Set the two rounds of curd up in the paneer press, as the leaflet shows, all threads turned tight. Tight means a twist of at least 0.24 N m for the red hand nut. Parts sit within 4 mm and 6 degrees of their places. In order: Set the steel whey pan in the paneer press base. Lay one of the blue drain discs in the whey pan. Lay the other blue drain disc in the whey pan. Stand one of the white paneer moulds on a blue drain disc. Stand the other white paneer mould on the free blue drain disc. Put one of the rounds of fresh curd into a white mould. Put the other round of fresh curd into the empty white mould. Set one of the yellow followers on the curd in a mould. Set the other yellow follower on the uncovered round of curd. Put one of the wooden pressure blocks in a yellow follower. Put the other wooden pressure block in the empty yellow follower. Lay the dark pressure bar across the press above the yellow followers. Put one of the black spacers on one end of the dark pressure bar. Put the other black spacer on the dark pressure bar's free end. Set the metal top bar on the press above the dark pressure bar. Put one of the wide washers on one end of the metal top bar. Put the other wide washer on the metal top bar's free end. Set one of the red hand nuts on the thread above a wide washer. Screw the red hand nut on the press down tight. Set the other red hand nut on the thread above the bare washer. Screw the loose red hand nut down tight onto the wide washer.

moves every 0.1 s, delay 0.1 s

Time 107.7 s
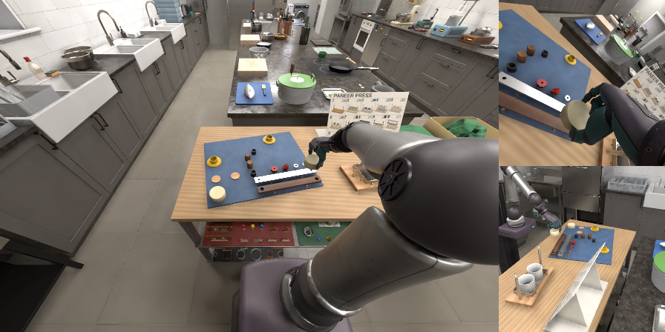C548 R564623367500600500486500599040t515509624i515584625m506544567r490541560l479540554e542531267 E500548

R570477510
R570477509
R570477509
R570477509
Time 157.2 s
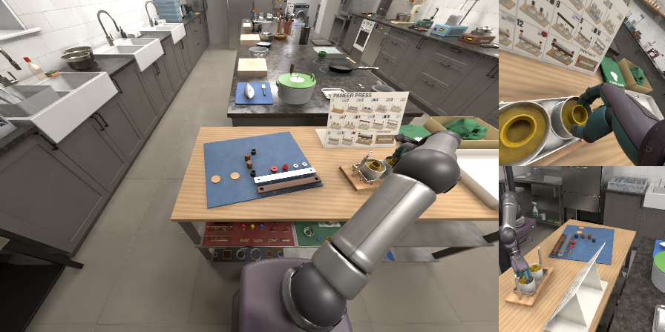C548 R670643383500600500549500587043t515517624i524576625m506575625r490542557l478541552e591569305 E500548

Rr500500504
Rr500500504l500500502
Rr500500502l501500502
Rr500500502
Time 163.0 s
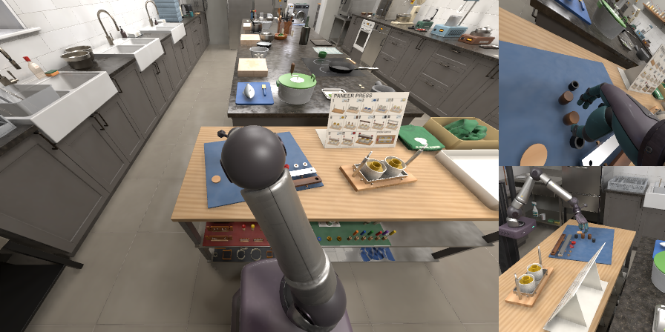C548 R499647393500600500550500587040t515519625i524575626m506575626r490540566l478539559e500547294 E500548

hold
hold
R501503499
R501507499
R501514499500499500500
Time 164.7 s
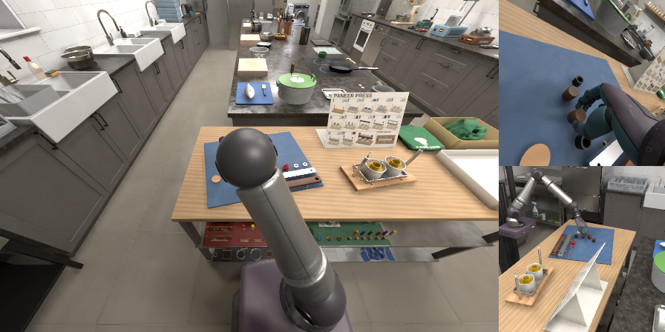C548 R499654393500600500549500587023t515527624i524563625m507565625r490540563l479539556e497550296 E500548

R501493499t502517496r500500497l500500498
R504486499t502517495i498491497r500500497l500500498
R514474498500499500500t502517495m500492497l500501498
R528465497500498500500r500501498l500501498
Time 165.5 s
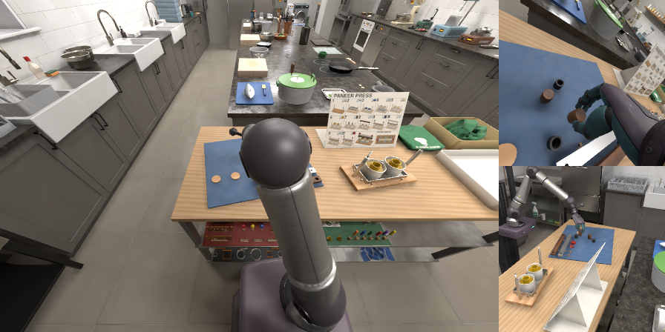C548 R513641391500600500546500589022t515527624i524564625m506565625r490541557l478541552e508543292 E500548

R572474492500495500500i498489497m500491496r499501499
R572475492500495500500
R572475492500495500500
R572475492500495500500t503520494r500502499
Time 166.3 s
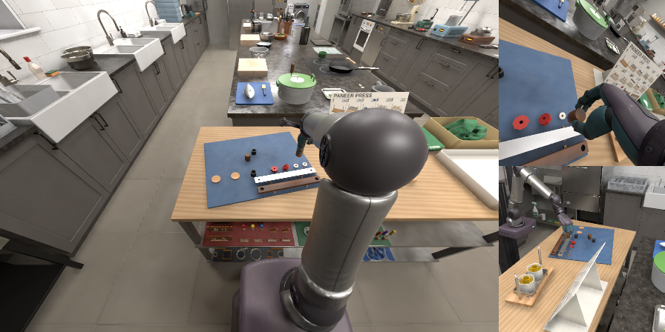C548 R558626387500600500537500593022t516527624i525563626m507565625r490543556l478542551e533535284 E500548

R572475492500494500500
R572475492500494500500
R572475492500494499500
R572475492501494499500
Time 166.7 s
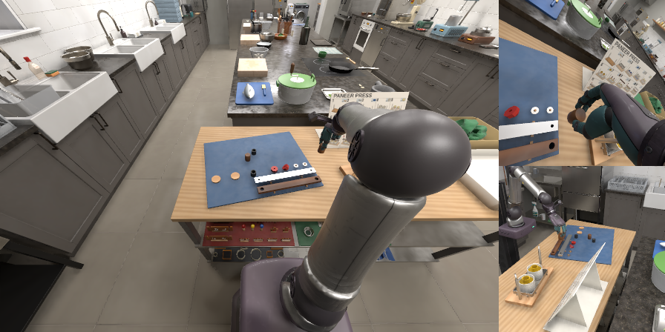C548 R578619386500600499531501595022t516527624i525563626m507565625r490543556l478542551e542534282 E500548

R572475492501494500500
R572475491501495500500
R571476491500495500500
R572477491500495500500
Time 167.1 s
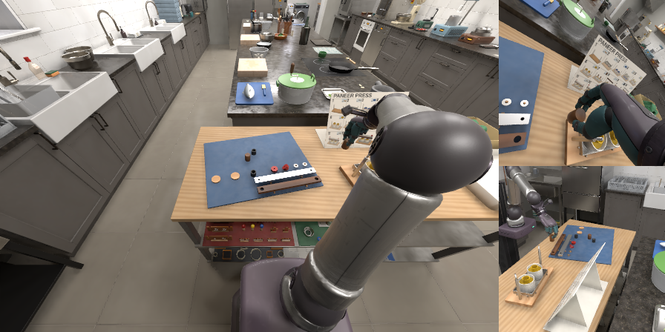C548 R601611384500600500525500597022t516527624i525563626m507565625r490543556l478542551e551536285 E500548

R572479492500494500500
R573483492500494500500
R572491491500494500500
R569502491501494500500
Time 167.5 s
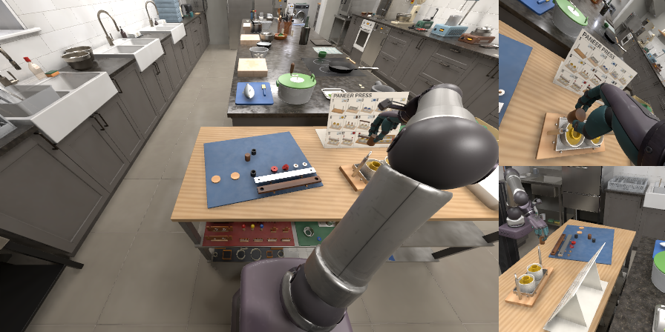C548 R623605382500600499519501598022t516527624i525563626m507565625r490543556l478542551e562541290 E500548

R555521493501495500500
R539538495501496500500
R521551496500497499500
R509555497t503521493i497488496
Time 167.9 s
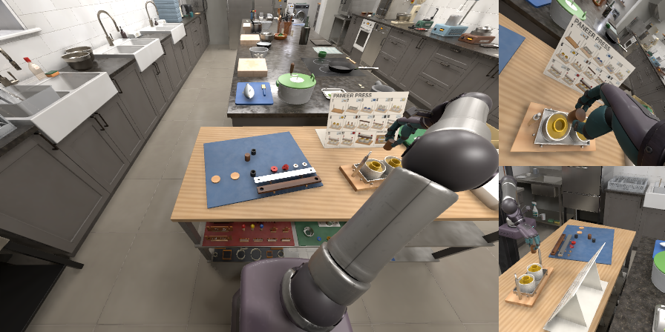C548 R642609380499600500513500599022t516527624i525563626m507565625r490543556l478542551e576549294 E500548

R502547498
R500535499
R499520499
hold
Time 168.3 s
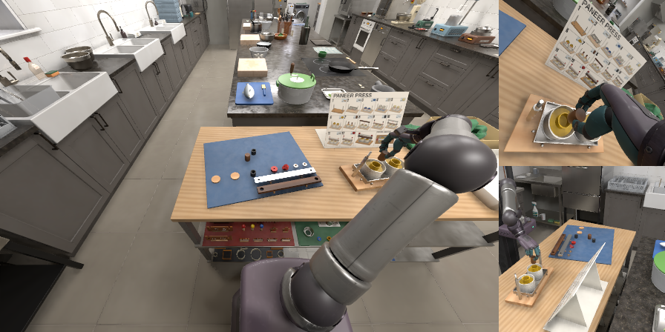C548 R645626379500600500512500599022t516527624i524564626m507565625r490543556l478542551e580553295 E500548

hold
hold
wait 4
R497499499
Rt501521494
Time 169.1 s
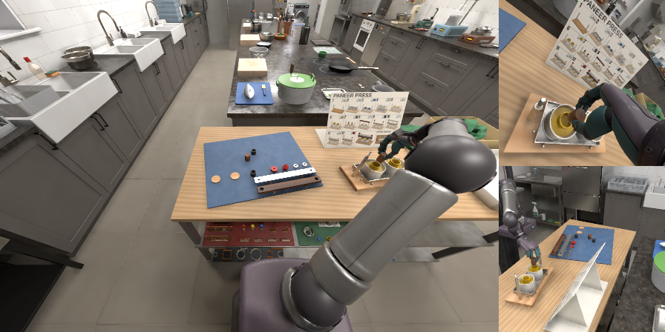C548 R645627379500600500512500599022t516527624i524564626m507565625r490543556l478542551e580553296 E500548

hold
hold
hold
R499504497501500501500e501502502
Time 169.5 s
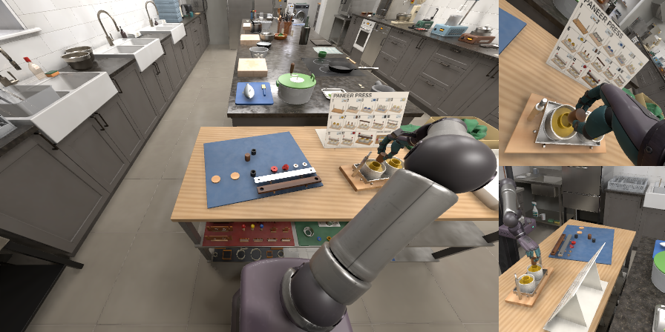C548 R644627379500600500512500599022t515527624i524563626m507565625r490543556l478542551e580553295 E500548

R499511496501500502500e503503501
R499519496501500502500e505504502
R499523497
R499524498
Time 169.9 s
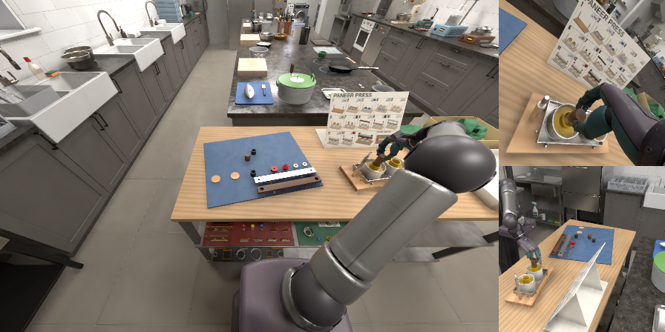C548 R644629379499600500512500599022t515527624i524563626m507565625r490543556l478542551e581553296 E500548

R499521499
R499514499
Rt502516495i499491497m499493498
Rt500506499i500497499m500498499
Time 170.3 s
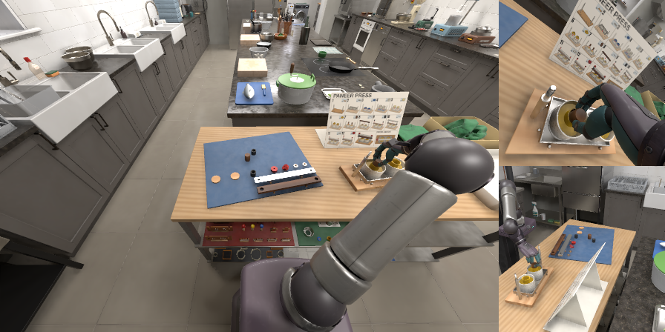C548 R644637379498600501512500599022t515527624i524563626m507565625r490543556l478542551e583555296 E500548

Rt500499500i500501500m500501500
Rt500497500i499503500m501503500
Rt500495500i499505500m500505500
Rt500492500i500511500m500509500r500498504l500498504
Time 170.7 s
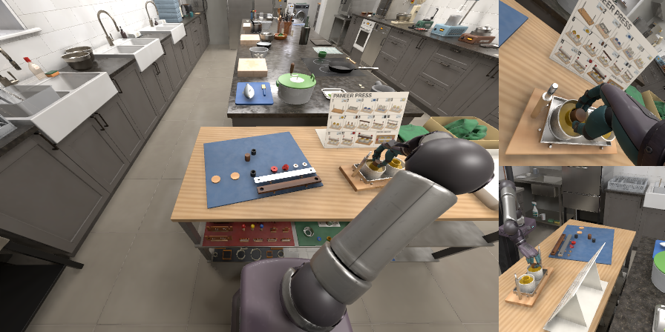C548 R644638379498600501512499599026t515525624i524565626m506567625r490543556l478542551e583555296 E500548

Rt500495500i500508500m500506500l500499503
Rt500498500m500503500r500498507l501498505
Rr500499504l501500503
Rr500500504l500500503
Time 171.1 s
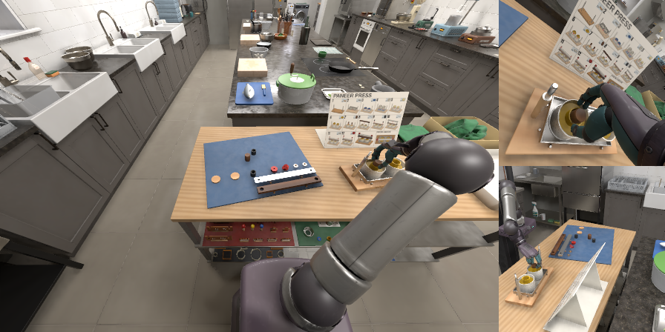C548 R644638379498600501512500599041t515519624i524575626m507574625r490541559l478540554e583555296 E500548

Rr500500502l500500502
R499498499r500500502
R499492499i500499500r500500502l500500501
R499484499l500500501
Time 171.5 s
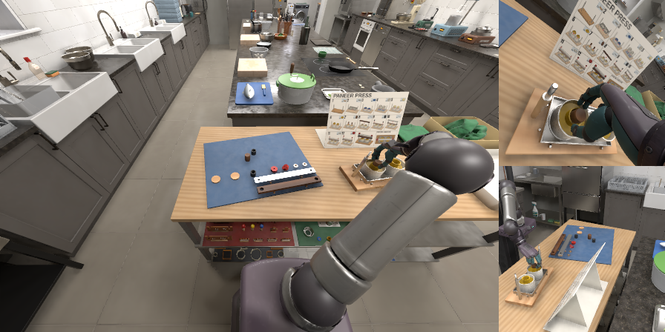C548 R644638379498600501512500599041t515519624i523575626m507574625r490541565l478540558e583555296 E500548

R499468499
R498453499i500501500
R494440500r500499500
R486436501501499500500l501499501
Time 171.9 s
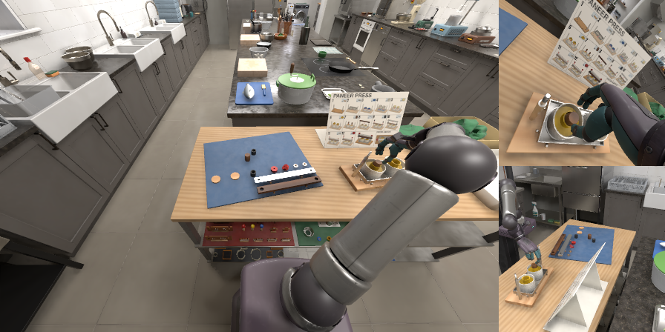C548 R644628379498600501512499599041t515519624i523575626m507574625r490541566l478540559e581553295 E500548

R470444504500498500500
R452458507500496500500
R438477511500495500500
R430492512500494500500
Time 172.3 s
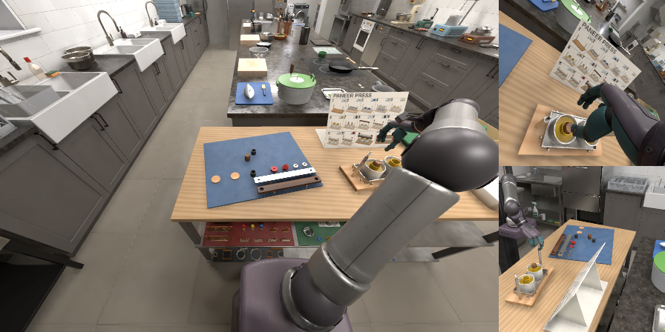C548 R634612380499600501509499600041t515519624i523575626m507574625r490540566l479539560e574547293 E500548

R427503513500494500500
R427510512500494500500
R427514512500495500500
R427516512500495500500
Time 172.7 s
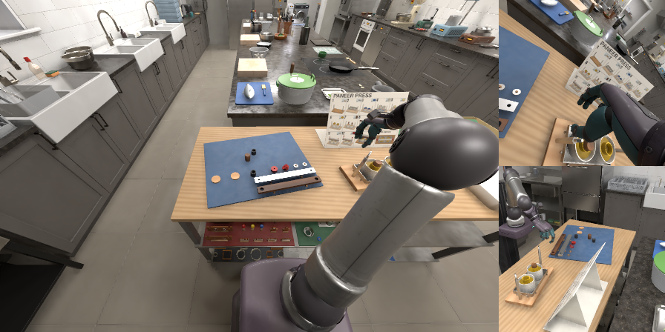C548 R612612385499600501503499600041t515519624i523575626m507574625r490540566l479539560e563541289 E500548

R427516512500494500500
R427517512500494500500
R428517512500494500500
R428517512500494500500
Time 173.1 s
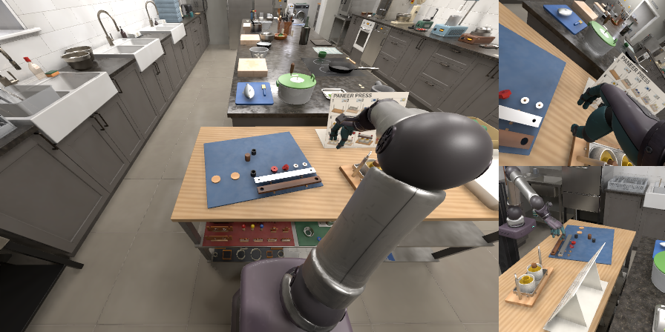C548 R589618389499600501497499600041t515519624i523575626m507574625r490540566l479539560e555538287 E500548

R428516512500494500500
R428516512500494499500
R427516513500494499500
R427516513500494500500
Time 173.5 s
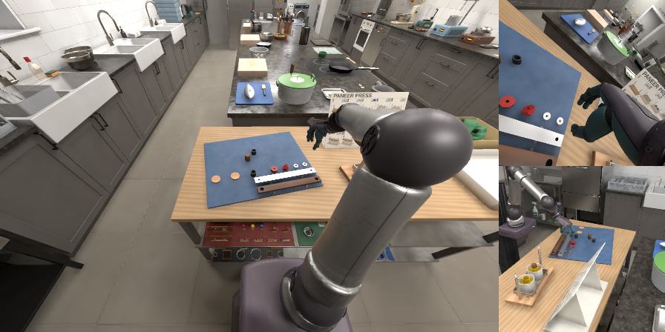C548 R566623393499600500491500600041t515519624i523575626m507574625r490540566l479539560e549537288 E500548

R427517512500494500500
R428517512500495500500
R428517512500495500500
R428517512500495500500
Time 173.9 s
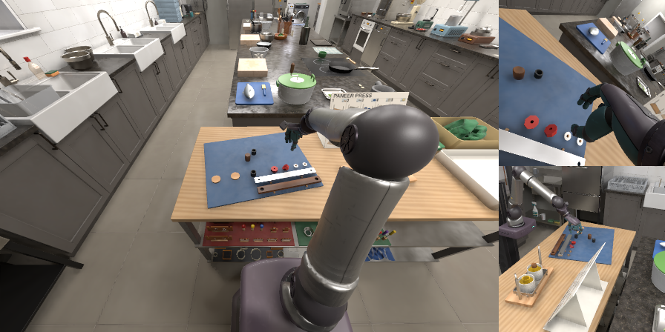C548 R543629397500600500484500599041t515519624i523575626m507574625r490540566l479539560e544538291 E500548

R428516512501494500500
R429516513501495500500
R429517513501495500500
R430519512500496500500
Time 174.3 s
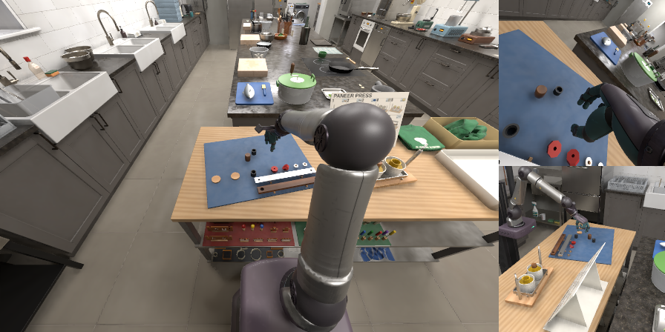C548 R520634402500600500479500598041t515519624i523575626m507574625r490540566l479539560e536540297 E500548

R435523511500496500500
R443525509500496500500
R459525506
R475521503
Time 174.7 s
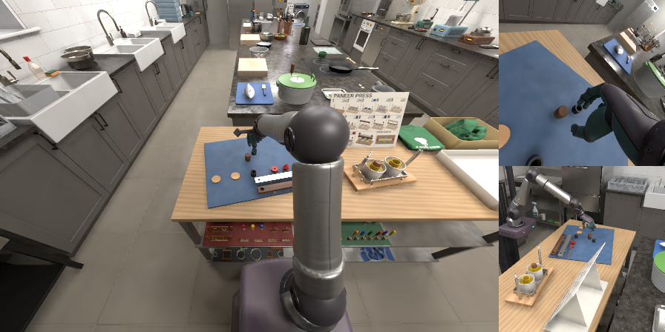C548 R502641405500600500475500597041t515519624i523575626m507574625r490540566l479539560e526544304 E500548

R489514501501499500500
R496507500
hold
hold
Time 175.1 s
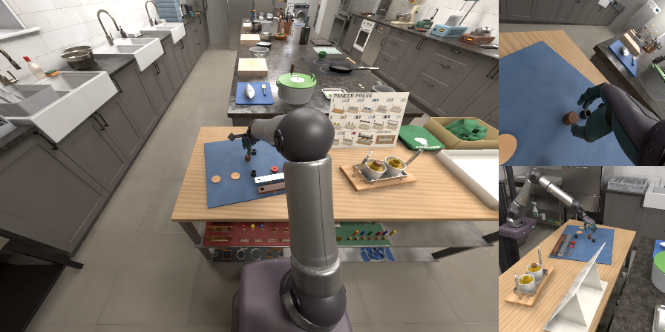C548 R495646406500600500473500596041t515519624i523575626m507574625r490540566l479539560e523547307 E500548

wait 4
R503499499
hold
hold
hold
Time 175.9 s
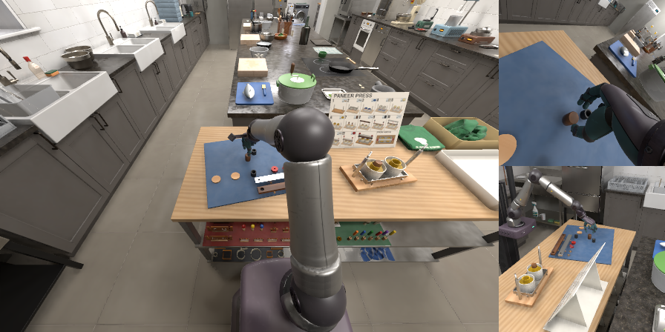C548 R496647406500600500473500596041t515519624i523575626m507574625r490540566l479539560e523547307 E500548

hold
R501503499
R501507499
R501514499
R501519499t500505500i500494500m500495500
